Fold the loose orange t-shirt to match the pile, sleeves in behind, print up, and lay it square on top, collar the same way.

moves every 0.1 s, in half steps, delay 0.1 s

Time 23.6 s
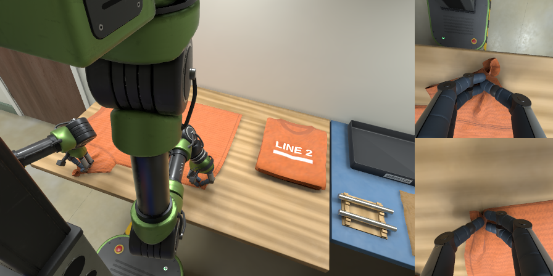C547 R503711387500600500405500533000t500492642i512509644m488508644e477644308 L386711401500600500406500533000t500503640i512495643m488494644e347636332

R496504500
R496506500t500515492 L498504499t500488494
hold
Rt500515492
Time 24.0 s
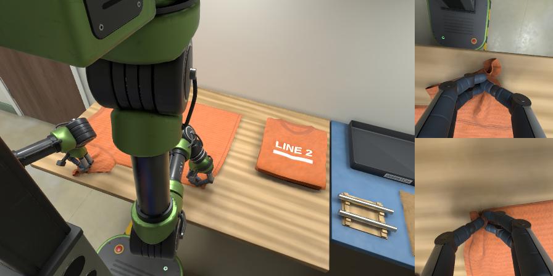C547 R502711387500600500406500533000t500493642i512507644m488507644e477644308 L386711401500600500406500533000t500503640i512496643m488494644e347636332

Lm500511495
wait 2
R500500500 L501500503
R499496502499500502500 L502494505
R502492505 L504484512
R503486508 L507474520
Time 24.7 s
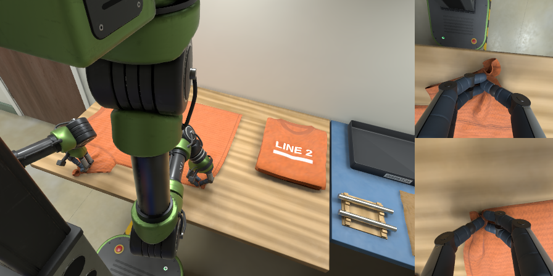C547 R502711387500600500405500533000t500493642i512507644m488507644e477644308 L386711401500600500406500533000t500502641i512496643m488494643e348636332

R506482513 L510464530500502500500i500510496
R507478516500498500500m500489495 L512458535500504500500
R509476516500496500500 L513456537500506500500
R508476518 L515454538500506500500t500488493m500511495
